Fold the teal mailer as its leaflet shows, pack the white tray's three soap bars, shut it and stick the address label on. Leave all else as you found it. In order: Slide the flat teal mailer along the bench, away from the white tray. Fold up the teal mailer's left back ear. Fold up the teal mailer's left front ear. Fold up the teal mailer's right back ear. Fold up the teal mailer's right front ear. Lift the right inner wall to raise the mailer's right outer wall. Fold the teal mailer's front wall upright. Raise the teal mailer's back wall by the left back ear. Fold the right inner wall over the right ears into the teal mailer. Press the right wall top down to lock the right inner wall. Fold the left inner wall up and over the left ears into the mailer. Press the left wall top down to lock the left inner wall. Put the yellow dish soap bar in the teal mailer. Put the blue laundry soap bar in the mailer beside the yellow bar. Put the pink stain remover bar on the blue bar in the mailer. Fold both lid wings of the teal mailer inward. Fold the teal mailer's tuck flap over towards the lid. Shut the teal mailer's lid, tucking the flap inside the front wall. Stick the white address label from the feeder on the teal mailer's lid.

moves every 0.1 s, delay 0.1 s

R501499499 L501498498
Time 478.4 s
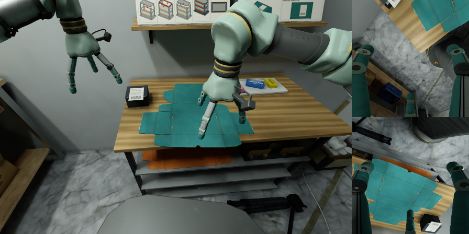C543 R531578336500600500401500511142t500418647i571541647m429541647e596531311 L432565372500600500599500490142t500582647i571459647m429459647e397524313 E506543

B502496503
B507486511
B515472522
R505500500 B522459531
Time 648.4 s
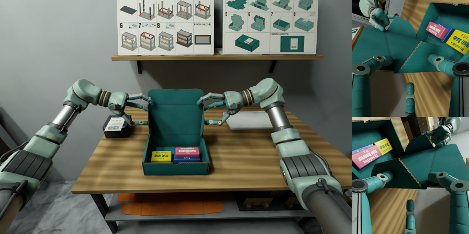C533 R531578385408538511484439577076t500454646i538525647m461523647e587586316 L473578385592538512485561422076t500547647i538475646m461477646e406581313 E500533

R498498496519496520500i502498500 L502498495520504480500t500499500i502502500
R494499495521497519500 L506499495522503482500
R491499496521497517500 L509499496522502483500
R491500497516498512500 L509500498516501488500t500499500
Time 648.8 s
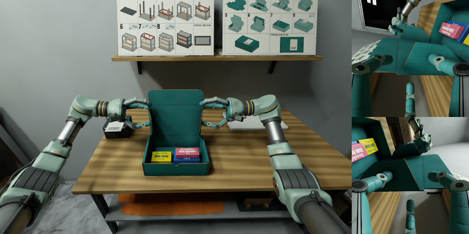C533 R530577384401513511497422562076t500453646i539523647m461523647e583596313 L473577384599512512498578438076t500547647i539477646m461477646e409593310 E500533

Lt500499500
R497499499503500502500 L503499499t500499500
Rt500500501
L502498498
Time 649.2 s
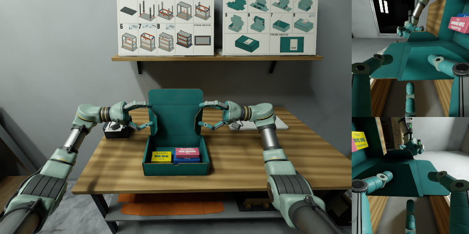C533 R528577384400501510504414551076t500453646i540523647m461523647e581600312 L475577384599500512506586449076t500546647i539477646m461477646e412597309 E500533

R499498498
Rt500503500i497498500m503498500 Lt500496500i497502500m503502500
R498501497t500512500i490494500m510494500 L502502498t500488500i490506500m510506500
R497505496t500513500i490494500m510494500 L503505496t500488500m510506500
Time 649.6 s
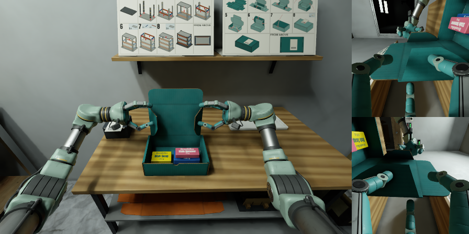C533 R528577384400501510504414551075t500454647i539523647m461523647e580600312 L475577384599500512506586449075t500546647i539477646m461478646e412597309 E500533

R496507496t500513500i489494500m511494500 L505507496t500488500i490506500m510506500
R495507497t500514499i489494500m511494500 L506507496t500488500i490506500m510506500
R494507499t500514499i489494500m499500500 L507506498t500488500i490506500m499500500
R493506500t500514499i489494499 L507506500t500487499i490506500
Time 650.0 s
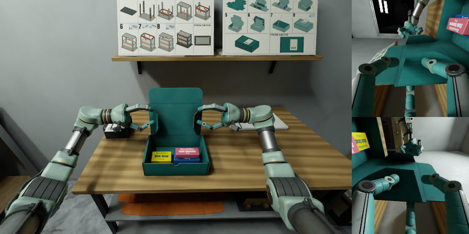C533 R527579383400501510504414551047t500469647i526515647m472517647e580602311 L477579383599500512506586449048t500531647i527484646m472484647e412599308 E500533

R493505501t500513499i489493499 L507505502t500487499i490506500
R493504502t500509500i492495500m502499499 L507504503t500488500i490506500
R494504503t500505496i491495495m515491495 L506503503t500498499i497502498m507504498
R495503503t500512491i482490487m528484488 L505503503t500491494i487507491m520511493
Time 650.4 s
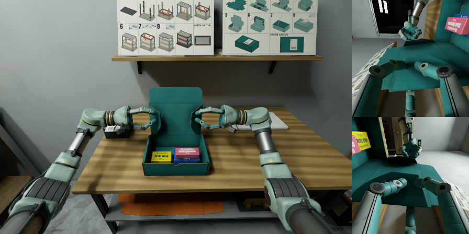C533 R525582384400500510505414551029t500485646i514508646m469518647e579602311 L479582384599500512506586449031t500516647i515491647m468482647e414600308 E500533

R497502502t500515489i480489483m530482485 Lt500482488i476514482m532519484
R498501500t500509494i488494491m519488490 L501501501t500484493i483510490m521512491
Rt500507496i489494492m513491492 Lt500492496i489505494m511507495
Rt500509494i485493489m514490490 Lt500492496i488506493m511507495
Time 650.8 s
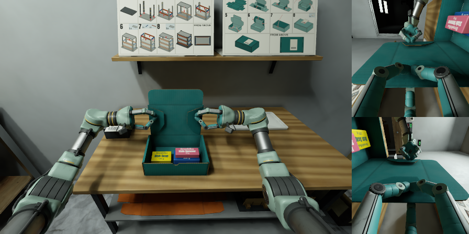C533 R523583385400500509505414551003t500492640i506502639m488509641e578602312 L480583385599500512506586449004t500507641i505498640m486492641e415600309 E500533

Rt500510494i484492488m516489489 Lt500489494i485508490m514509492
Lt500487492i482509487m517510489
Lt500485490i480511485m519512487
hold
Lt500483490i478512484m521513486
hold
Lt500483489
Ri484493489 Lt500482489i477512483m521513485
R502501498t500503498i492497495m509493494 L501499498t500491494i486507490m514509491
Rt500486504i509507504m494501502 L500499498t500511501i506495501m498499500
R503501497t500474506i523515507m483508505 L499499497t500524503i523486504m484492503
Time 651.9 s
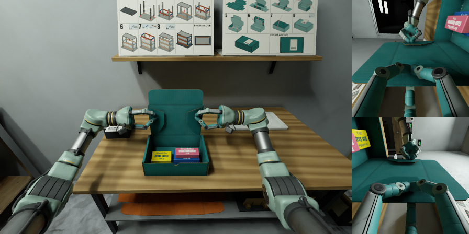C533 R523583385400500509505414551003t500492640i506502639m488509641e578602312 L480583385599500512506586449003t500506643i506498642m487492643e415599310 E500533

R505500497t500476506i526517507m480509506 L497499497t500522503i525484505m481490504
R517498496t500485503i523515504m485508504 L485498495t500519502i523485504m481491503
R530497494t500492501i510506501m493503501 L470498494t500513501i510494501m492495501
R545495494t500495500i502501500m498501500 L455496494t500510500i503498500m498499500
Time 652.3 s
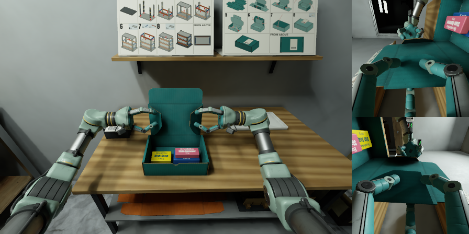C533 R525583385400500510505414551053t500467647i530517647m470517647e579602311 L478583384599500512506586449050t500531646i529484646m470483647e414600309 E500533

R552491495501500499500i498499500 L448493494501501501500t500506500i499500500m502501500
R547478497510497489500t500501500 L455488495508503509500t500499500
R536465498520494477500i498499500 L467486497515505518500t500496500
R525454498529490468500 L478484498522507526500
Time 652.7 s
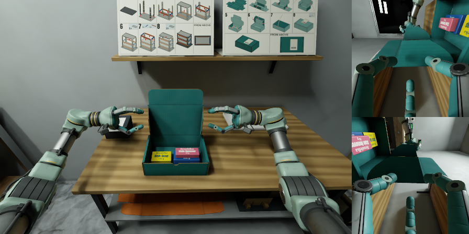C533 R541581383400503509502413549058t500462647i532519647m468518647e589597310 L462582383599502511504587450059t500540646i532482646m469482647e405595307 E500533

R519453498531488464500 L482484499524508529500
R512456498532485465500 L484485498526510528500
R505461497531481466500 L486486499527512526500
R497467497531477468500 L489487499528514522500
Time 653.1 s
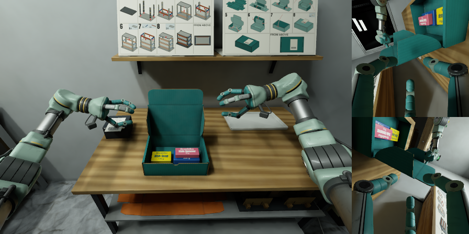C533 R548569383406534504468408520057t500464647i531518647m468518647e597570315 L456578383596527507476593472056t500536646i531482646m469482647e399579310 E500533

R492471496530474469500 L491488500529516520500
R486475496529472470500 L493489500530518518500
R482478495528471470500 L495489499530520517500
R480480495527469471500 L497490499530521515500
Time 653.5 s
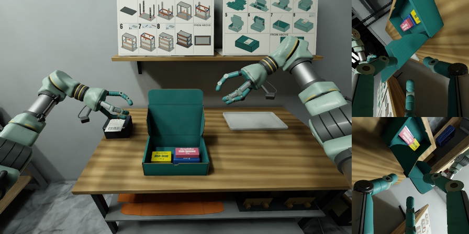C533 R548558383428569499434431470057t500464647i531518647m468518647e592546318 L451575383586551505449585514056t500536646i531482646m469482647e399566312 E500533

R479482494526468471500 L497491499529522514500
R478483494526468471500 L498492500529523513500
R477483493526468471500e477475500 L498491500529523512500
R477484493526468472500 L500492500529524512500
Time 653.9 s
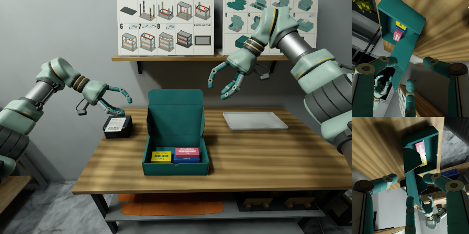C533 R541553382455589503436470429057t500464647i531518647m468518647e584532319 L450572383577564504445564554056t500536646i531482646m469482647e400557314 E500533

R475484494526468472500 L500492499529524512500
R472485494526468472500 L500492499529524511500
R466486495525468472500 L500492499528524511500
R453490496522472475500 L499493500528524511500
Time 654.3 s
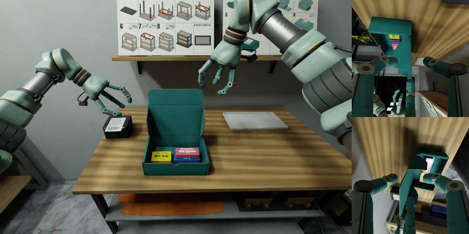C533 R534548381483597520465513407057t500464647i531518647m468518647e579525318 L449570384569572506458533585056t500536646i531482646m469482647e401552314 E500533

R439494498518478480500 L500493500528524512500
R428500501511486488500 L499493500529524511500e497496499
R426504503 L500493499528524511500e497499499
R446504503 L500494499520517508500
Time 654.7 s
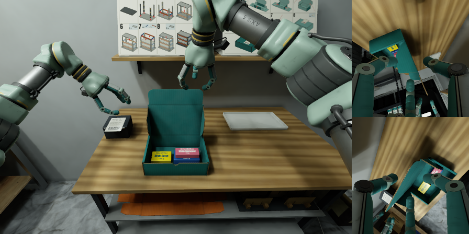C533 R516545381500592539499539408057t500464647i531518647m468518647e567520319 L448568385562578513483497598056t500536646i531482646m469482647e399549313 E500533

R471502501
L502498498503503501500
R503499498501500501500 L503498498
hold
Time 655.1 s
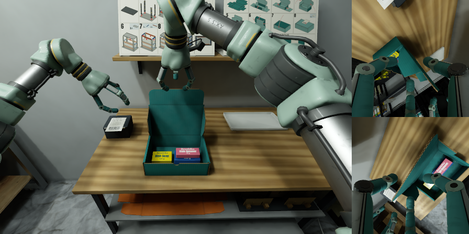C533 R502547382500592540501540408056t500464647i531518647m468518647e554520319 L448568385559579517499480598056t500536646i531482646m469482647e399549312 E500533

hold
hold
hold
hold
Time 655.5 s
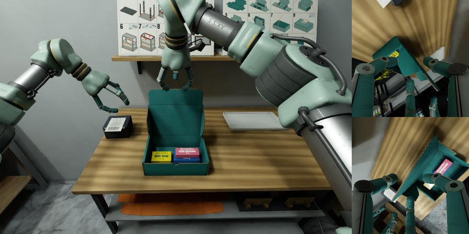C533 R502547382500591541501541409056t500464647i531518647m468518647e554520319 L448567385559579517499479598056t500536646i531482646m469482647e398550312 E500533

R502498498 L502498498
L503497497
R502498497
hold
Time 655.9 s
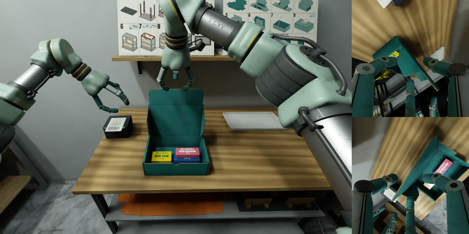C533 R502547382500591541501541409056t500464647i531518647m468518647e555520319 L448567385559579517499480598056t500536646i531482646m469482647e398550312 E500533

hold
hold
R501509503t500504500i497498500m504498500 Lt500504500i503498500m496498500
R501520508t500506500i495497500m505497500 Lt500512500i510494500m489494500
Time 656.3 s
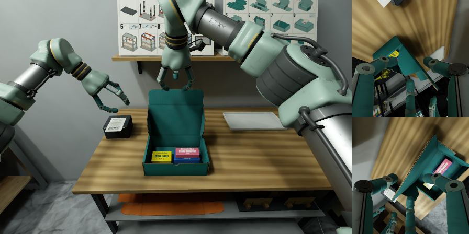C533 R502546382500591541501541409056t500464647i531518647m468518647e555520319 L448567385559579517499479598057t500536646i531482646m469482647e398549312 E500533

R501530512500501500500t500506500m505497500 Lt500520500i517490500m482490500
R501530513t500506500i495497500m505497500 Lt500519500i517490500m483490500
R501521508t500506500i495497500m505497500
R501510503t500506500i495497500m505497500
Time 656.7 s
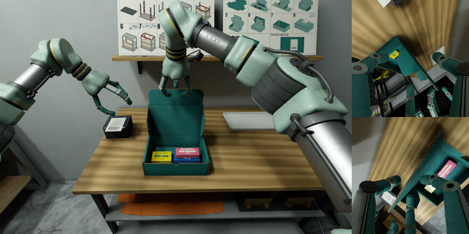C533 R502556386500591541500541409042t500472647i525514647m475515647e555525321 L448567385559579517499480598097t500557647i548472647m451472647e398549312 E500533

Rt500506500i495497500m505497500
Rt500506500i495497500m505497500
Rt500506500i495497500m505497500 Li501500500
Rt500506500i495497500m505497500
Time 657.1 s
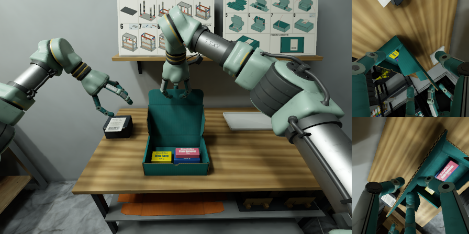C533 R502558387500591541500541409027t500480647i519511647m481511647e555527322 L448567385559579517499479598103t500560646i551470647m449470647e398549312 E500533

Rt500506500i495497500m505497500
R501499497t500506500i495497500m505497500
R501500489502500500500t500506500i495497500m505497500
R501501479504500500500t500506500i495497500m505497500e517499499
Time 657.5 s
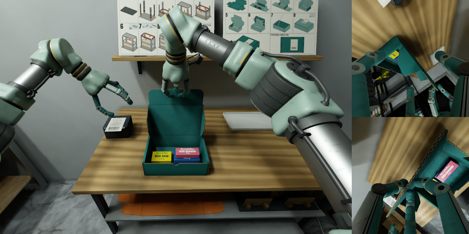C533 R502558386500591541500541409014t500487647i514508647m486508647e555527322 L448567385559579517499480598104t500560646i552470647m448470647e398549312 E500533

R502503471505500500500t500501499i495497499m506497499
R502504469505500500500i494496499m506496499
R502504469505500500500i494496499m506496499
R501504471505500500500m505496499
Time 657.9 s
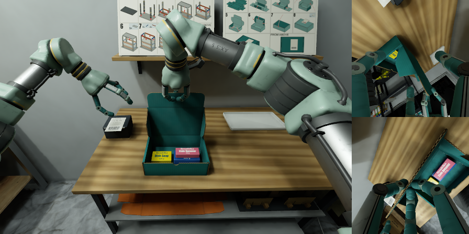C533 R502558378500589546500546411006t500487647i508505647m492505647e562527322 L448567385559579517499479598104t500560646i552470647m448470647e398549312 E500533

R501506478509499501500t500506497i494496496m506496496
R502508488513497501500t500516492i483490487m517490487e518504499
R502509495517495501500t500525485i473485476m527485476e520503498
R503510500518494500500t500527482i471484473m529483473e520501497
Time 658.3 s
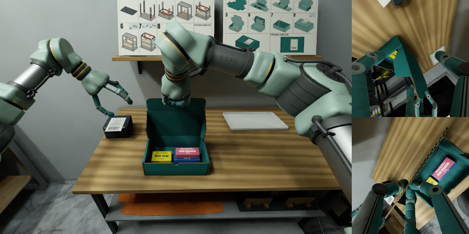C533 R502560372499583556502556417001t500487647i506503646m495503646e568528322 L448567385559579517499479598104t500560646i552470647m448470647e398549312 E500533

R502513503519494501500i472484474e518507499
R502517506520494501500e518508499
R502522508521494502500e517511500
R502525510521494502500t500526484e515512500
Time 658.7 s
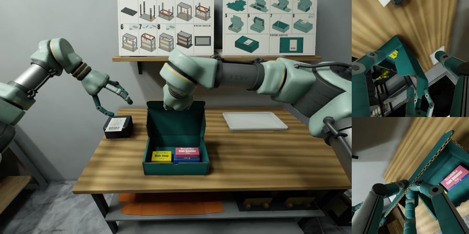C533 R502563374493567574506574433000t500489646i505503645m495502645e575527321 L448567385559579517499479598104t500560646i552470647m448470647e398549313 E500533

R502527515518494502500t500524485e510508500
R502529520515495502500i473484475e501492497
R502527526509496501500m528484474e495488497
R502525530505498501500e491493500
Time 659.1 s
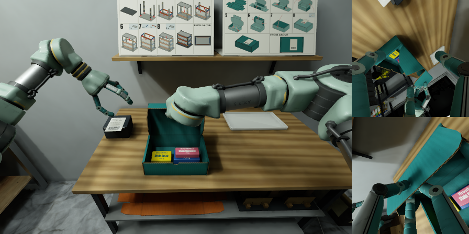C533 R502570379486549586507587452000t500490645i505503645m495503645e578528320 L448567385559579517499479598104t500560646i552470647m448470647e398549313 E500533

R502525531e490508505
R502527529t500524485e490513507
R502523520
R502517508
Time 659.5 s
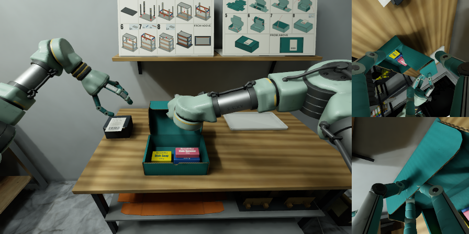C533 R502575389485544588507590456000t500489645i505503645m495503645e576527320 L448567385559579517499479598104t500560646i552470647m448470647e398549313 E500533

R502509489t500523487i475485479m526485478e496495499
R502504473t500519490i479487484m522488483e495481494
R502501463t500516493i484490489m517490488e493473491
R501501460t500512496i489493493m512493492e492472490
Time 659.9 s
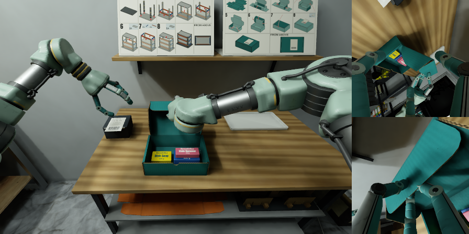C533 R502576386484544588506590456001t500487646i505504645m495503646e575525319 L448567385559579517499479598104t500560646i552470647m448470647e398549312 E500533

R501503460t500509497i494496496m507496495e487471489
R501505462t500509497i495496497m506496496e484469488
R501505473e486477491
hold
